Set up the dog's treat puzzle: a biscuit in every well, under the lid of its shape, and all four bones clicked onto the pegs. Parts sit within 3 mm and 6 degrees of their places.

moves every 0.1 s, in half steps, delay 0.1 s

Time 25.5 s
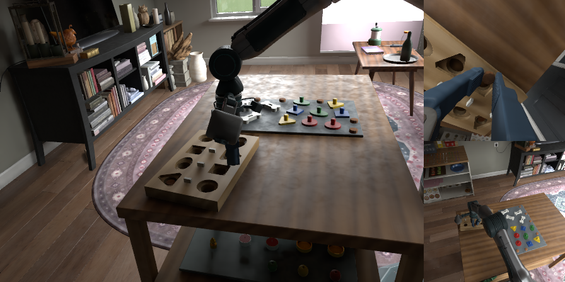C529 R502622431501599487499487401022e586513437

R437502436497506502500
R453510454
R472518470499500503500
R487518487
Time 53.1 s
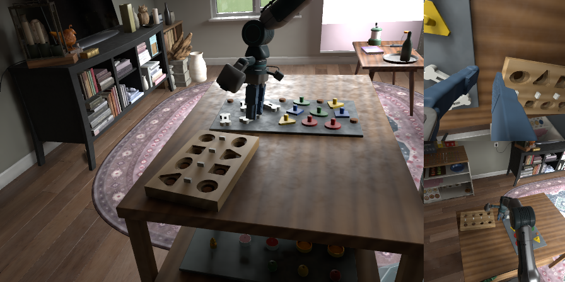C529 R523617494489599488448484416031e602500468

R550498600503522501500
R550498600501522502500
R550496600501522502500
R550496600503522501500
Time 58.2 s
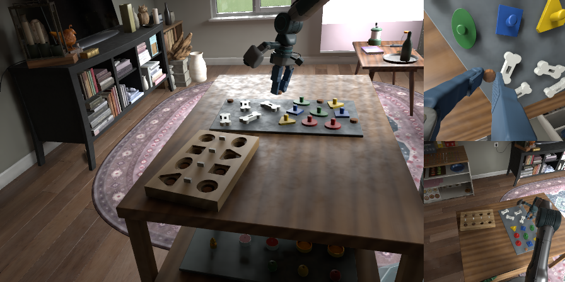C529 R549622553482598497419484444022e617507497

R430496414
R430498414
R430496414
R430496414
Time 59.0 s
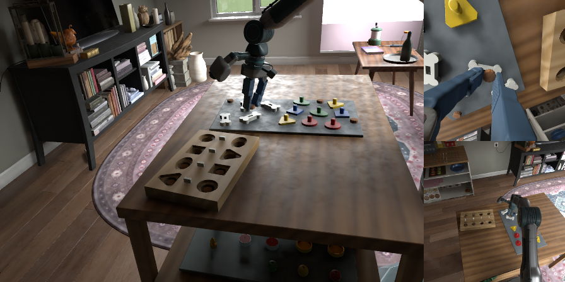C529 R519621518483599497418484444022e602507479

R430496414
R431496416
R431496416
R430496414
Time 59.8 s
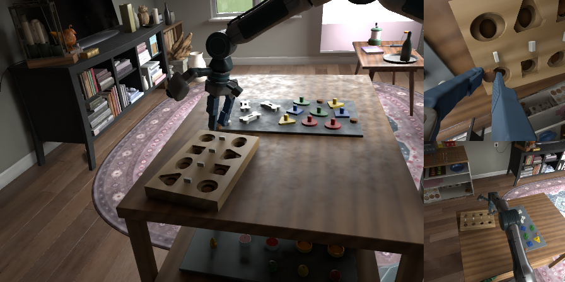C529 R489621483483599497418485444022e586519462

R438500423
R448502436
R463512455
R478518472
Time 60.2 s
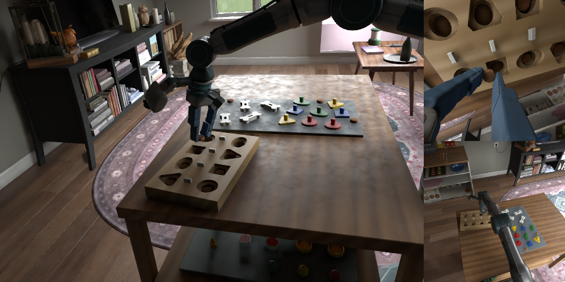C529 R477622468483599497418485444022e579531454

R492518486
R499510494
hold
R503498501
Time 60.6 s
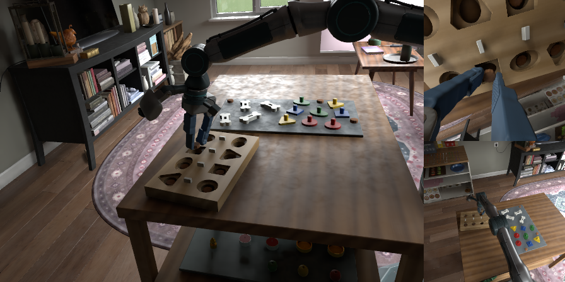C529 R474625465483598497419484444022e577537452

hold
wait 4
R505496504
hold
hold
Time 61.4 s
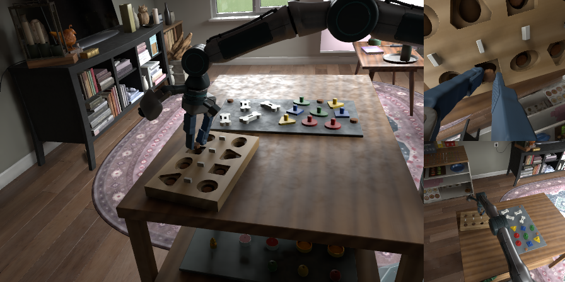C529 R474625466483598497419484444022e577537452

R504498500
hold
R503498498
R502504496
R502508496
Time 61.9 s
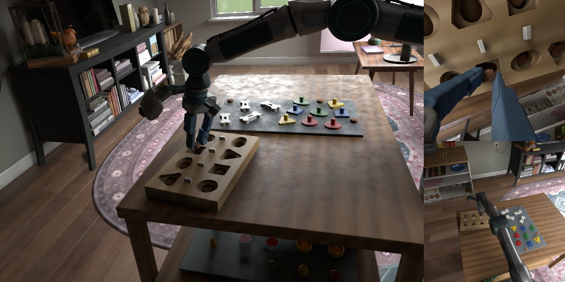C529 R474626466483598497419484444022e577537452

R501508497
R502502499
hold
hold
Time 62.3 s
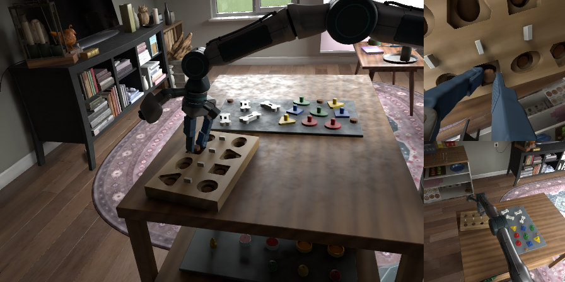C529 R474627465483598497419484444022e576538452

R504498500500500500503
hold
hold
hold
hold
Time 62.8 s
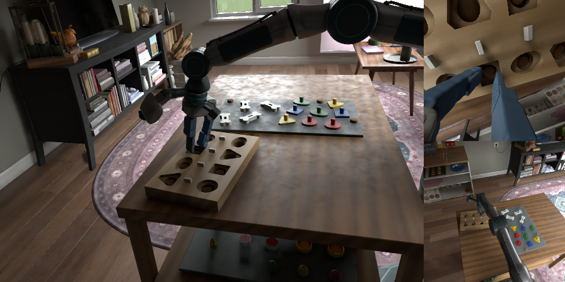C529 R474628465483598497419484444025e576538452

hold
R506472501500500500506
R514450503
R547446511
R584464521499498498500
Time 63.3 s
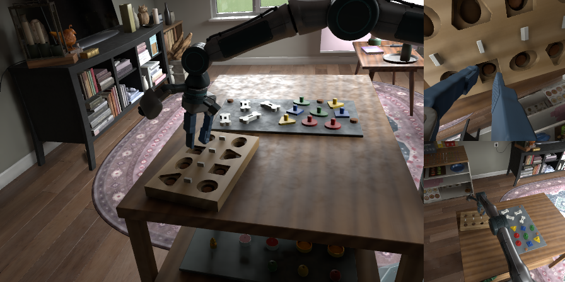C529 R475623465483598497419484444031e577534452

R607478528499494498500
R613490531499494498500
R615498530498494497500
R616498532498494497500
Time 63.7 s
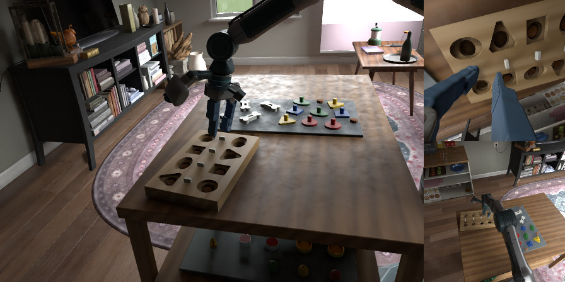C529 R494618470483598496420484442031e589511454

R615498530498494497500
R615498530498494497500
R615500530500494496500
R615500530500494496500
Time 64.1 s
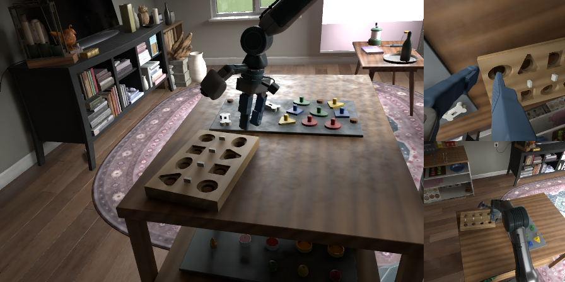C529 R518618477484598494423483439031e602496458

R615498530500494496500
R613498531500494496500
R613498531500492496500
R613498531498492497500
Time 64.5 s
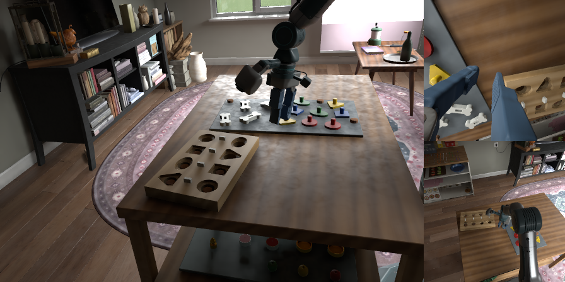C529 R542618483486599493425484435031e614487461

R615498530498494497500
R615500530500494496500
R613500531500494496500
R612498529500494496500
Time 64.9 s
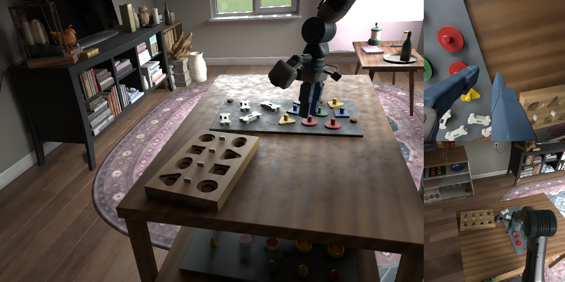C529 R566618489487599491429485432031e626480464

R613498531500494496500
R612498529500494496500
R607500528
R593504525
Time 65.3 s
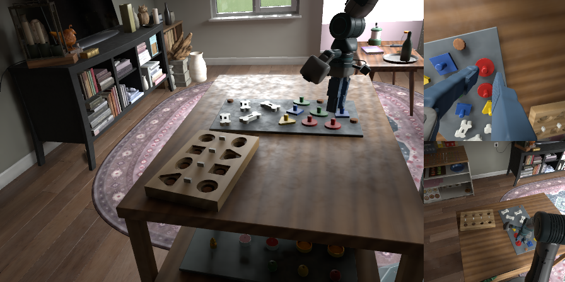C529 R589618496489599490432485429031e637475467

R570514518
R545522512
R522520505
R508512502
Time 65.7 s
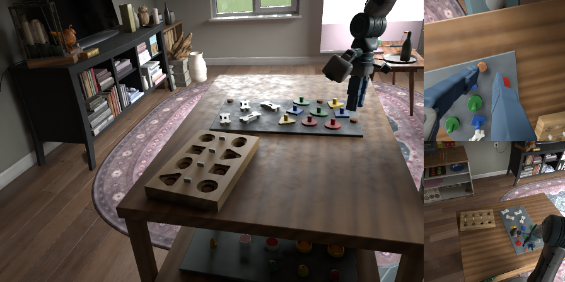C529 R604621499490599489432485428031e643475470

hold
hold
hold
hold
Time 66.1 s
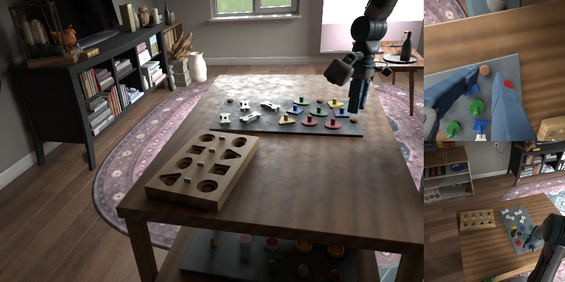C529 R605623500490599489432486428031e642475472

hold
hold
R501498497
R498500497
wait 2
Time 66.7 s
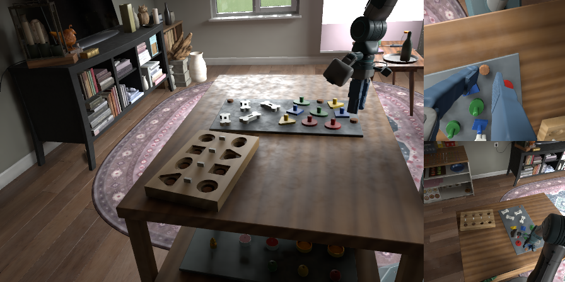C529 R605623500490599489432486428031e642475472

hold
R503514498
R506532501
R506540501
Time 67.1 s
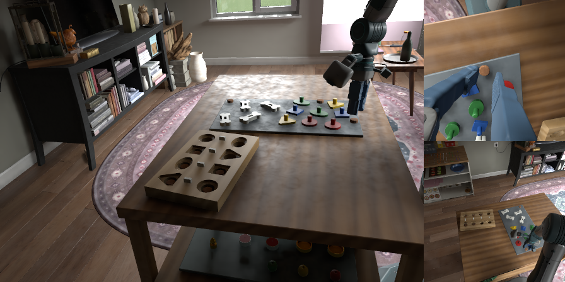C529 R605625500491599489432486428031e641476472

R503536501
R502526499
R501518497
hold
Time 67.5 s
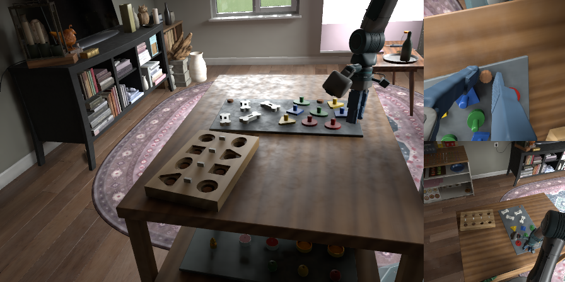C529 R605632500491599489432486428031e636481478

hold
R501500497
hold
R501500497500500500489
R501498497
